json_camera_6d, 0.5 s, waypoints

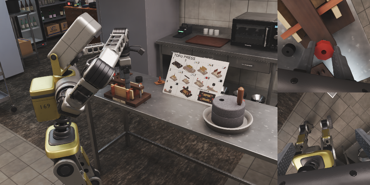R -63 -54 1232, 6 89 45, 26 42 -87, 110. L -186 -136 1974, 6 89 45, -99 10 -7, 31. Base. Camera 1760, -6 -89 -45
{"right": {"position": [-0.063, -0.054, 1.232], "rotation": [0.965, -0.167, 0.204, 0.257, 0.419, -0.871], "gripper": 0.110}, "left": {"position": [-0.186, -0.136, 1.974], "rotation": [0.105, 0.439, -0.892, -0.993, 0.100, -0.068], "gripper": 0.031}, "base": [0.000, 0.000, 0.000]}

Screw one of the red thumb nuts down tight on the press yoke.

{"right": {"position": [-0.063, -0.054, 1.232], "rotation": [0.965, -0.167, 0.204, 0.257, 0.419, -0.871], "gripper": 0.110}, "left": {"position": [-0.185, -0.124, 1.979], "rotation": [0.105, 0.439, -0.892, -0.993, 0.100, -0.068], "gripper": 0.019}, "base": [0.000, 0.000, 0.000]}
